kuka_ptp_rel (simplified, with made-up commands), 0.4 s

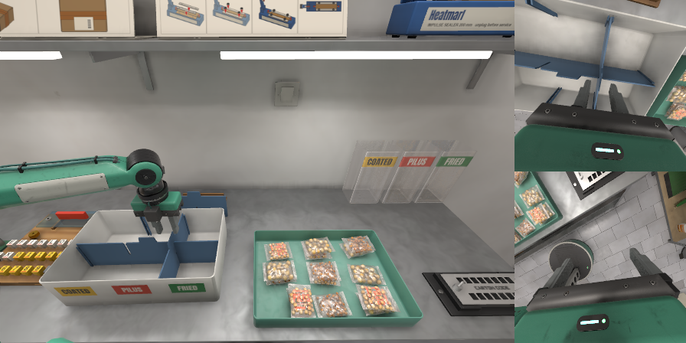R joints 61 108 -39 132 107 -94 29, 337 -470 1129, 15 -1 -99, 0 -100 1, 110. L joints 112 78 -117 125 91 -83 64, 440 388 969, 0 0 -100, 31 -95 0, 36. Torso joints 631. Base. Head 17 34. Camera 137 26 1440, 79 24 -57, 29 -96 0

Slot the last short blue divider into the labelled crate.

L: PTP_REL {A1 -0.01, A2 -1.50, A3 2.02, A4 -4.64, A5 2.02, A6 -1.43, A7 -16.38}
